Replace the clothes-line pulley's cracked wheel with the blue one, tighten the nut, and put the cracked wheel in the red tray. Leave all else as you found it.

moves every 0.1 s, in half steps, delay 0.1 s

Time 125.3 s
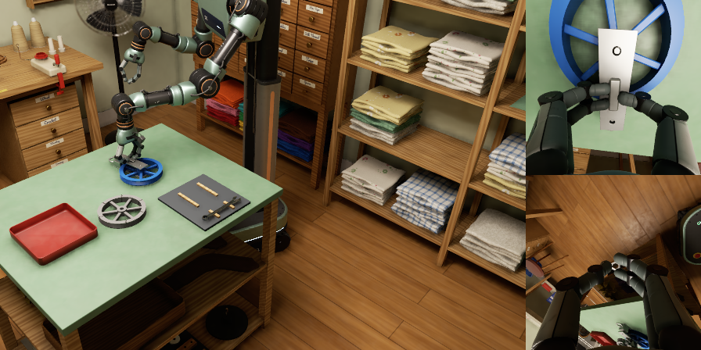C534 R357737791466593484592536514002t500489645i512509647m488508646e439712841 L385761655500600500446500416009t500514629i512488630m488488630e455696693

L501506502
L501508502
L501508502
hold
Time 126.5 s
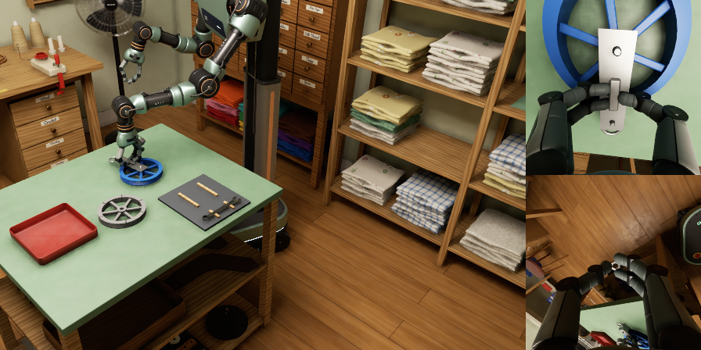C534 R357737791466593484592536514002t500489645i512509647m488508646e439712841 L385763654500600500446500416009t500514629i512488630m488488630e455696693

Lt500500499i500501500m500501500
Lt500502500i500499500m500499500
Lt500502500i500497500m500497500
Lt500503500i500496500m500496500
Lt500507500i500491500m500491500
Lt500509501i500490500m500490500
Lt500506500
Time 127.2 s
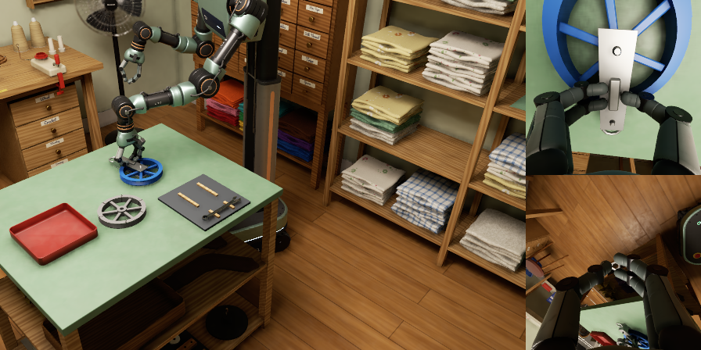C534 R357737791466593484592536514002t500489645i512509647m488508646e439712841 L385763655500600500446500416018t500519629i512484630m488484630e454695693

Lt500503501i500496500m500496500
Lt500501500
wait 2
L503498500
hold
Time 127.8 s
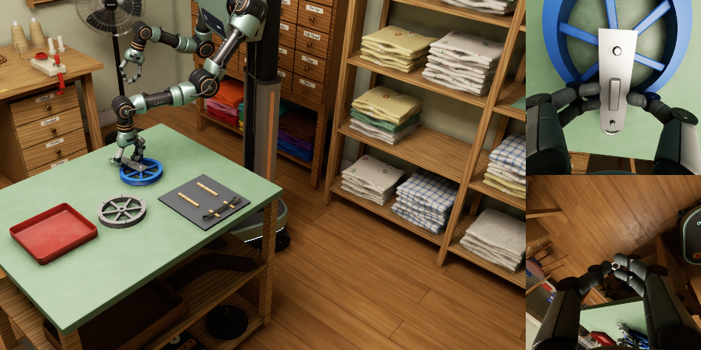C534 R357737791466593484592536514002t500489645i512509647m488508646e439712841 L385763655500600500446500416032t500525629i512476630m488476630e454695693

L503494500
L503490500
L503480500
L503468500
L501458502
